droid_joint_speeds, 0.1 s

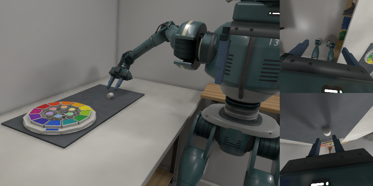R joints 80 146 -129 72 -9 66 -119, -42 -647 842, 75 5 -66, -5 100 2, 40. L joints 122 16 -99 75 -60 98 -121, 478 51 1126, 0 0 -100, 0 -100 0, 110. Torso joints 351. Base. Camera 874 62 1215, -82 -48 -32, -52 85 7

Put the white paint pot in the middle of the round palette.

[0.02, -0.01, -0.01, -0.01, -0.01, -0.01, 0.00, 0.64, 0.00, 0.00, 0.00, 0.00, 0.00, 0.00, 0.00, 0.00, 0.000, 0.000, 0.000, 0.00]
